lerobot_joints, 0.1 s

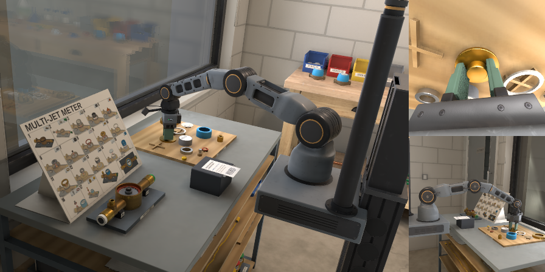R joints 15 70 47 0 64 -48, 661 -164 34, 0 0 -100, 54 -84 0, 31. Torso joints 523. Base. Camera -25 1240 694, 32 -87 -38, -92 -39 10
{"j1.pos": 15.3, "j2.pos": 70.0, "j3.pos": 46.6, "j4.pos": 0.1, "j5.pos": 63.6, "j6.pos": -47.9, "grip.pos": 33, "t1.pos": 523.1, "forward.pos": 0.0, "left.pos": 0.0, "turn_left.pos": 0.0}

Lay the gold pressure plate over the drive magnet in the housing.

{"j1.pos": 15.2, "j2.pos": 68.7, "j3.pos": 47.6, "j4.pos": 0.1, "j5.pos": 63.8, "j6.pos": -47.8, "grip.pos": 29, "t1.pos": 523.1, "forward.pos": 0.0, "left.pos": 0.0, "turn_left.pos": 0.0}
